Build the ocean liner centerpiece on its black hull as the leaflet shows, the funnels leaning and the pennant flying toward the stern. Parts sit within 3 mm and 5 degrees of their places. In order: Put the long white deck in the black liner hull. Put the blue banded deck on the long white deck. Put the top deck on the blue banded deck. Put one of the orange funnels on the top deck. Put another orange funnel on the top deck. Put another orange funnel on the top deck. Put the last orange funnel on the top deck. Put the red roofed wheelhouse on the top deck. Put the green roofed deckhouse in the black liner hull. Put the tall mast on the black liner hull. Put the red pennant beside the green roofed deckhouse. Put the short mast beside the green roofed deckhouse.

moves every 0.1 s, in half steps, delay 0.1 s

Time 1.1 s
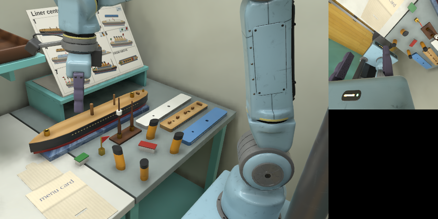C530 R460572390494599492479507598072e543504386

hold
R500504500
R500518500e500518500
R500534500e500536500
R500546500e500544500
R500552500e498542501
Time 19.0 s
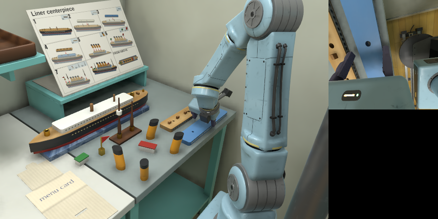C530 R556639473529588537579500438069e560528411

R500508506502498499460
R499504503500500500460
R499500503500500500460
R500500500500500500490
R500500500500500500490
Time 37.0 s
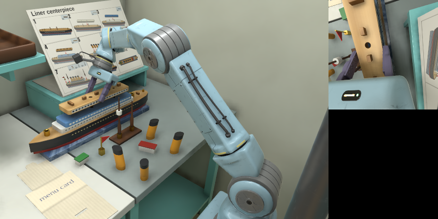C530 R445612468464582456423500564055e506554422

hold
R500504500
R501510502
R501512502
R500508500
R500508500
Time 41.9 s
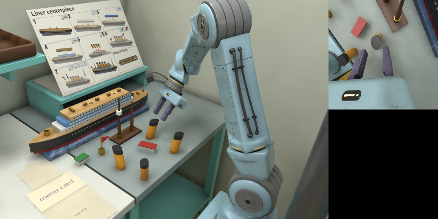C530 R502625460452583470447500585037e534533411

R482530489
R486528488
R490520489
R495512491500500500463
R498506494
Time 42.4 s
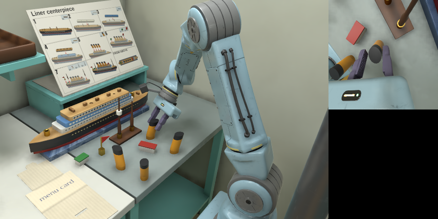C530 R498632457452583470447500585036e530535412

hold
hold
R502500499
hold
R500500500
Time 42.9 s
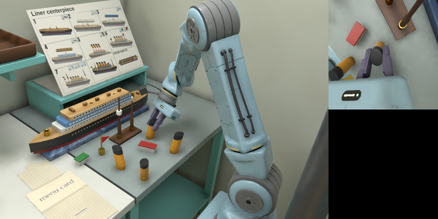C530 R498632457452583470447500585023e530535412

hold
R498494501
R498482501500498500500
R496460501500496500500
R490440501500494500500
R480422504500492500500
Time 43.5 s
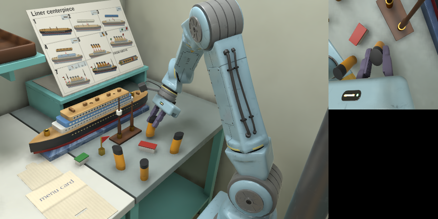C530 R497626457453583469445500584023e534533408

R472412505500490500500
R466406507500490500500
R461408509500490500500
R455412511500488500500
R447416511501488502500
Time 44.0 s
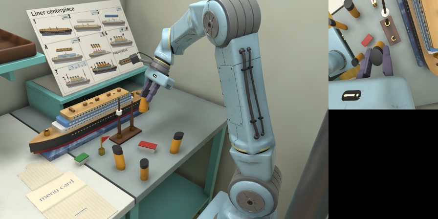C530 R489601459457583465438500578023e538531405

R438424516501490502500
R428434519500490500500
R418458520500488500500
R413482522498488501500e433540539
R413514522499490503500e429546540
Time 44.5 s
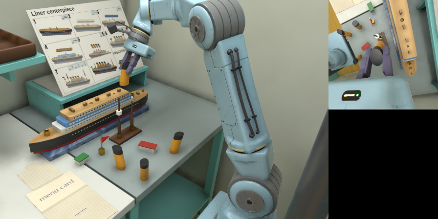C530 R470584463461583461430500571023e526537412

R418540520501490502500
R432560518501490502500
R448570515500490500500
R468558511500494500500
R483536506500496500500
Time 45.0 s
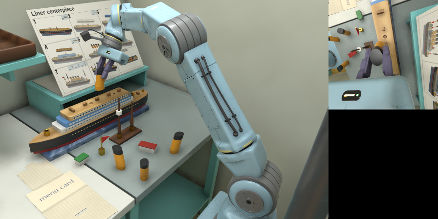C530 R452597468465583457423501564023e512548420

R494516502
hold
hold
hold
R502502499
R503506501
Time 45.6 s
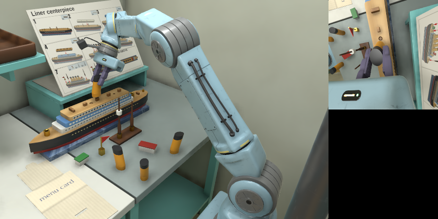C530 R450600468465583457423500563023e511549421

R503508501
R500510500
R500508500
R500508500
R500508500
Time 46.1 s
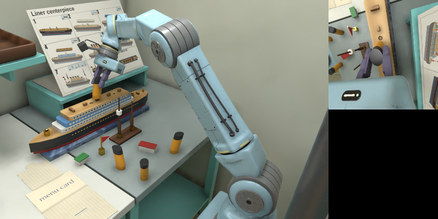C530 R451603468465583457423500563023e510549421

R500510500
R500512500
R500512500
R500508500
hold
